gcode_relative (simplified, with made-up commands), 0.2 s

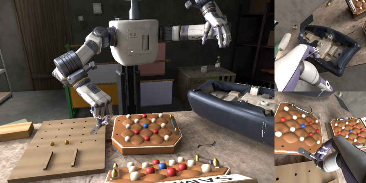R 651 -369 100, 1 0 -100, 75 67 0, 7, tips 15 34 124, 24 55 126, 7 57 125, -10 42 57, -22 41 52. L 541 189 310, 0 0 -100, -100 0 0, 96, tips 15 12 123, 21 -106 124, 4 -106 125, -13 -107 122, -28 -104 102. Base. Camera 1253 -477 436, -86 35 -36, 38 92 -2

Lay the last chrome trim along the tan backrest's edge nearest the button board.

T1 G91 G1 X-11.4 Y25.1 Z-4.5 A-0.1 B0.3 C8.3 S0.0
